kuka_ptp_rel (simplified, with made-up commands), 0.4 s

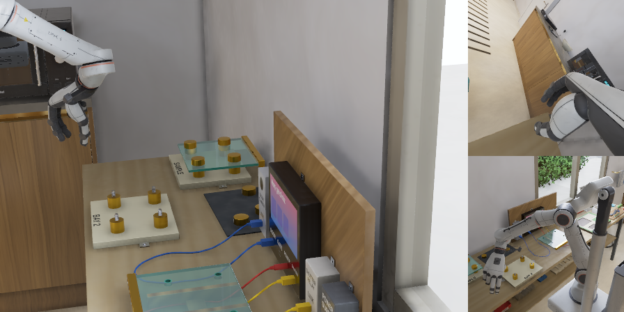R joints -28 17 107 -108 -81 67, 412 376 165, 8 23 -97, -73 68 10, 54, tips 21 29 177, 34 105 179, 9 104 178, -14 57 94, -31 56 84. Torso joints 510. Base. Camera 554 -1736 829, 14 93 -34, 99 -16 -3

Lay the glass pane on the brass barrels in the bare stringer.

GRIP(136.3)
SET_thumb({thumb_x -0.1, thumb_y -39.1, thumb_z -2.7})
SET_index({index_x -3.1, index_y 35.4, index_z -2.3})
SET_middle({middle_x -3.5, middle_y 40.4, middle_z -0.2})
SET_ring({ring_x -5.8, ring_y 82.7, ring_z 78.5})
SET_little({little_x -9.5, little_y 69.2, little_z 67.8})
